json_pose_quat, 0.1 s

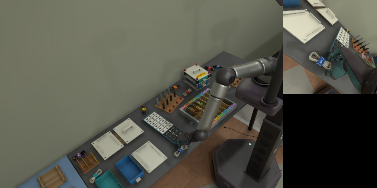R 212 556 26, 0 0 -100, 100 9 0, 38, tips 15 21 124, 24 74 125, 6 73 125, -10 40 66, -21 39 60. Base. Camera -389 1202 1298, 63 -41 -66, -63 -77 -12
{"arm": {"position": [0.212, 0.556, 0.026], "rotation": [0.001, 0.676, 0.737, 0.001], "gripper": 0.038, "thumb": [0.015, 0.021, 0.124], "index": [0.024, 0.074, 0.125], "middle": [0.006, 0.073, 0.125], "ring": [-0.010, 0.040, 0.066], "little": [-0.021, 0.039, 0.060]}, "base": [0.000, 0.000, 0.000]}

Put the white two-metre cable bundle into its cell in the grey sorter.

{"arm": {"rotation": [0.000, 0.676, 0.737, 0.001], "gripper": 0.024, "thumb": [0.015, 0.030, 0.124], "index": [0.024, 0.064, 0.125], "middle": [0.006, 0.065, 0.125], "ring": [-0.011, 0.040, 0.066]}}
